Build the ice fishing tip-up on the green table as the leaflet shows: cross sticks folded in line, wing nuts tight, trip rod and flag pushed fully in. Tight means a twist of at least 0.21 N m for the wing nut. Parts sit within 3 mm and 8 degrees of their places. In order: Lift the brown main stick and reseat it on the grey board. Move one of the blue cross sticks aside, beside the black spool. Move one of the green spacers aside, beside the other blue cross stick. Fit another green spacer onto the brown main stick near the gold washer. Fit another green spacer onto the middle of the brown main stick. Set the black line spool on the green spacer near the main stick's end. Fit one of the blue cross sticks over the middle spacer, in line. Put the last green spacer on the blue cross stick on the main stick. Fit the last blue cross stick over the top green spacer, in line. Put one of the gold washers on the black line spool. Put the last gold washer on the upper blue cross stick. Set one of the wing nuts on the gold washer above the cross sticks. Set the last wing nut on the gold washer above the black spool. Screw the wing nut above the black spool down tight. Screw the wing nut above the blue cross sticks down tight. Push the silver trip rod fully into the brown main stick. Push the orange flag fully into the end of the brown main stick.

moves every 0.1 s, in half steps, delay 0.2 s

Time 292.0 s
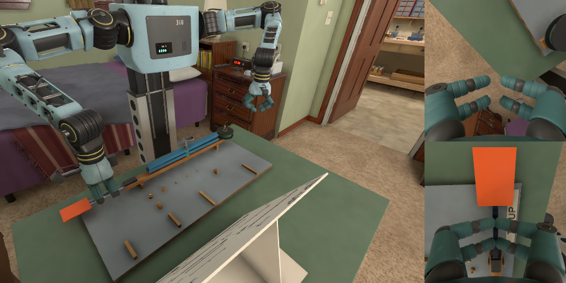C533 R423613353500600497433502574000t519493608i519506607m481508608r481493608e364525389 L545593456500600501400500497012t519514609i519486609m481485609r481515609e560507524

R524498523
R521498522
R517500517i500498499m500497498r500503498
R511500513
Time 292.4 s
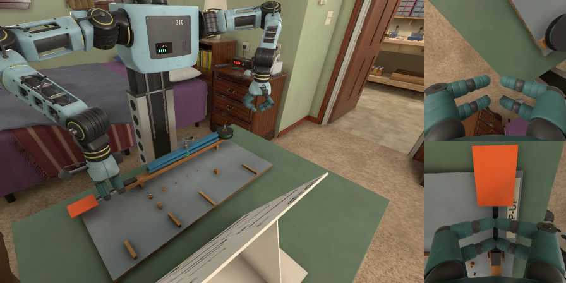C533 R427613356501600498433502574000t519493608i519507607m481508608r481493608e364526389 L545593456500600501400500497012t519514609i519486609m481485609r481515609e560507524

Rt500501500i500500501m500498499r500501499
Ri500498500m500497499r500503499
Ri500498499
hold
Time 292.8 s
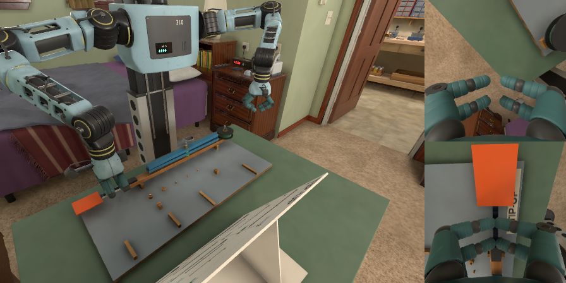C533 R429613357501600498433502575000t519493608i519506608m481508608r481493608e365526389 L545593456500600501400500497012t519514609i519486609m481485609r481515609e560507524

Rm500497498r500503498
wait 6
Ri500499499m500498498r500502498 L500484511
R501498502t500496500i500504500m500502499r500497499 L497468520
Rt500491501i500509501m500508500r500492500 L495444536
R499494503t500489501i500511501m500510501r500489501 L492430546
R499480503i500510502 L492430546
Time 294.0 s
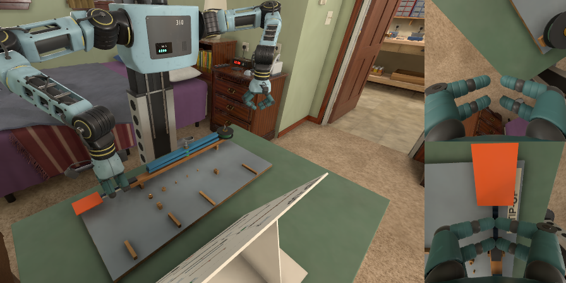C533 R429613357501600498433502574000t519491608i519508607m481509608r481492608e365526389 L545590457500600500400500497012t519514609i519486609m481485609r481515609e560506526

R497464503i500505501 L493440537
R494446502 L496462523
R491432504
R481414505
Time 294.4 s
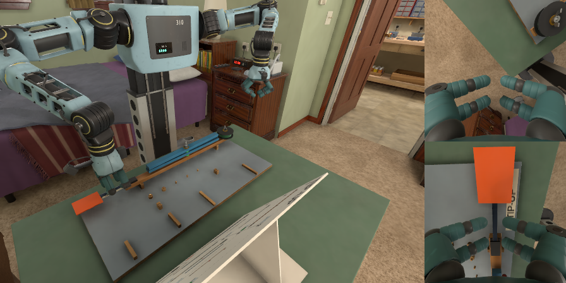C533 R429610358501600498433502575020t519482609i519518609m481518609r481482609e365525389 L544579464501600500400501497012t519514609i519486609m481485609r481515609e558504536

R469398509
R461386510
R462384512
R469400509e469472531
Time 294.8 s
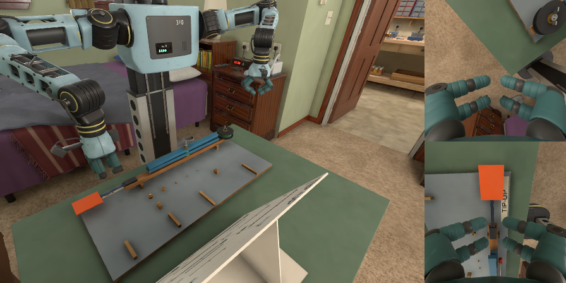C533 R425595358501600498433503574020t519482609i519518609m481518609r481482609e360520392 L544578464500600501400500497012t519514609i519486609m481485609r481515609e558504537

R479420508e479486523
R487452505
R494476502
hold
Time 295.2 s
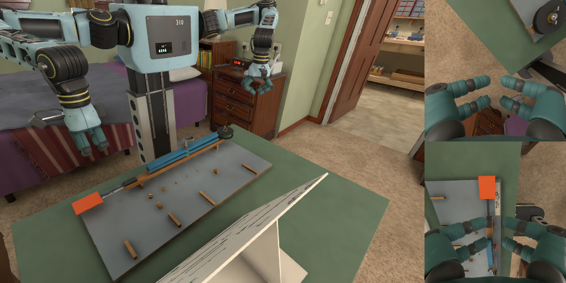C533 R421579360501600497433503574020t519482609i519518609m481518609r481482609e354513398 L544577465500600501400500497012t519514609i519486609m481485609r481515609e558504537

hold
R499498503
hold
hold
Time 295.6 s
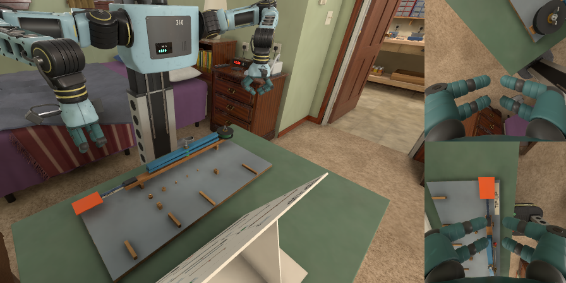C533 R420578359501600498433502575020t519482609i519518609m481518609r481482609e354513399 L544577464500600501400500497012t519514609i519486609m481485609r481515609e558504537

hold
hold
hold
hold
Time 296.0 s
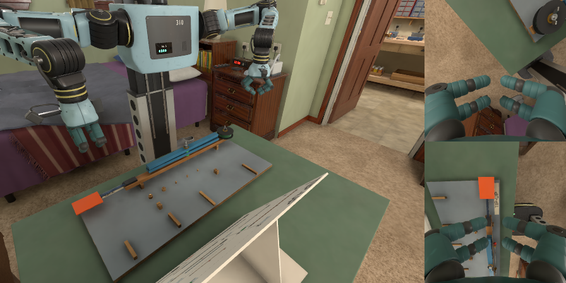C533 R420578360501600498433502574020t519482609i519518609m481518609r481482609e354513399 L544577465500600501400500497012t519514609i519486609m481485609r481515609e558504537

hold
hold
hold
hold
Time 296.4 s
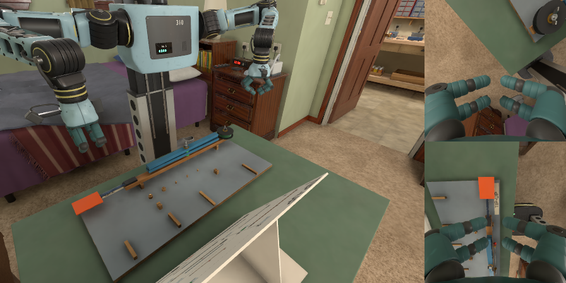C533 R420578360501600498433502574020t519482609i519518609m481518609r481482609e354513399 L544577464500600501400500497012t519514609i519486609m481485609r481515609e558504537

done
